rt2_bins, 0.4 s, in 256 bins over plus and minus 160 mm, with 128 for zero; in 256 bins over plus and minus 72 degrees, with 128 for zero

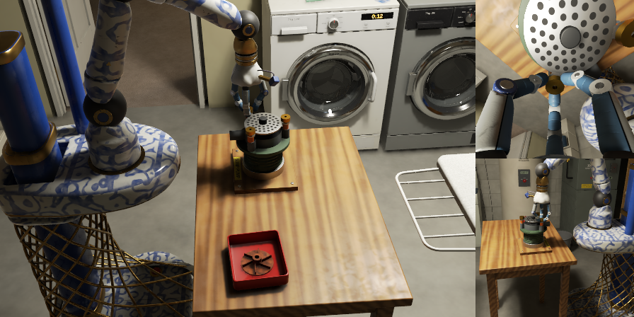R 440 79 989, 0 0 -100, -93 -36 0, 21, tips 0 -18 146, 16 9 146, -16 9 147. Base. Camera 410 -1197 1784, -1 80 -61, 100 -3 -4

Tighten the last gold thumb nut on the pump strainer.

0 128 128 128 128 128 172 206 128 122 129 134 131 129 122 131 130 128 128 128
